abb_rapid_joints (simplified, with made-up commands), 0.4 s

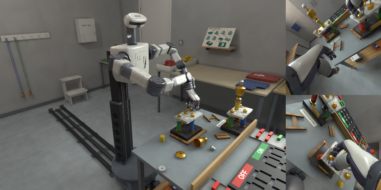R joints 73 10 -91 91 48 -92 85, 518 29 171, -22 -12 -97, 97 -9 -21, 17, tips 15 30 124, 24 62 125, 6 62 125, -10 42 56, -22 42 51. L joints 63 89 -88 136 41 -45 51, 401 300 202, 0 0 -100, -97 26 0, 35, tips 15 -22 124, 24 -72 125, 6 -72 126, -10 -40 66, -21 -39 60. Torso joints 808. Base. Camera 870 -1145 775, -50 78 -38, 85 53 -3
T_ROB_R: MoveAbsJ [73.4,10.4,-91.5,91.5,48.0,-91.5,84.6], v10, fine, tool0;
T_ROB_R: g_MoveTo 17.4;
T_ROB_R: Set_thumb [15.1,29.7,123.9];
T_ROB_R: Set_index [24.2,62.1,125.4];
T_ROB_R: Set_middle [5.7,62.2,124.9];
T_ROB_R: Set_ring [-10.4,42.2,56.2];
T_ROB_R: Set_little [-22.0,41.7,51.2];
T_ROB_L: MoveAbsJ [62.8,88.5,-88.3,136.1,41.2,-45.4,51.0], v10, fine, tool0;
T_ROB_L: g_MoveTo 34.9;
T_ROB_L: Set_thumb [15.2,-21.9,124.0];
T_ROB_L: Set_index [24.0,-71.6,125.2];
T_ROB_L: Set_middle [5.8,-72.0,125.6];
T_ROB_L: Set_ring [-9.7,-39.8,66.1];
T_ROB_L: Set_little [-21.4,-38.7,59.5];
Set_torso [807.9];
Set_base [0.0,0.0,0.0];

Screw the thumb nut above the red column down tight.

T_ROB_R: MoveAbsJ [70.5,4.7,-86.9,83.0,50.0,-105.5,108.5], v100, fine, tool0;
T_ROB_R: g_MoveTo 15.5;
T_ROB_R: Set_thumb [15.2,29.0,123.9];
T_ROB_R: Set_index [23.6,62.8,125.4];
T_ROB_R: Set_middle [5.7,62.7,124.9];
T_ROB_R: Set_ring [-10.7,42.5,56.0];
T_ROB_R: Set_little [-21.5,41.3,51.4];
T_ROB_L: MoveAbsJ [62.8,88.5,-88.3,136.2,41.0,-45.4,51.1], v10, fine, tool0;
T_ROB_L: g_MoveTo 35.1;
T_ROB_L: Set_thumb [14.8,-21.2,124.3];
T_ROB_L: Set_index [23.9,-71.6,125.2];
T_ROB_L: Set_middle [5.8,-72.0,125.2];
T_ROB_L: Set_ring [-9.8,-39.9,65.7];
T_ROB_L: Set_little [-21.2,-38.7,59.5];
Set_base [0.1,0.0,0.0];
